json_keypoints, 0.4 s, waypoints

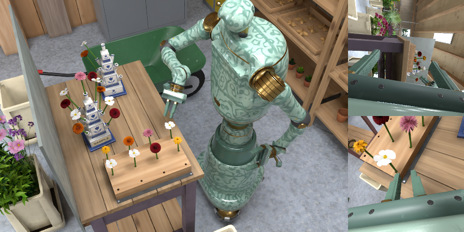R 409 -13 1006, 55 48 -68, 63 -78 -5, 22. L 80 264 783, 97 15 17, -15 -13 98, 110. Base. Camera 812 1092 2330, -24 -62 -75, -92 39 -3
{"right": {"points": [343.1, -70.8, 1087.7, 395.6, 3.4, 1006.6, 422.1, -29.5, 1004.6]}, "left": {"points": [-36.7, 246.5, 762.1, 70.2, 255.6, 846.5, 90.2, 272.6, 719.1]}, "base": [0.0, 0.0, 0.000]}

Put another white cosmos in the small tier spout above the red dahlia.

{"right": {"points": [341.3, -46.7, 1064.6, 387.4, 37.4, 989.3, 417.1, 7.4, 985.9]}, "left": {"points": [-36.9, 247.1, 760.9, 69.2, 254.6, 846.4, 90.6, 272.8, 719.5]}, "base": [0.0, -0.1, 0.000]}
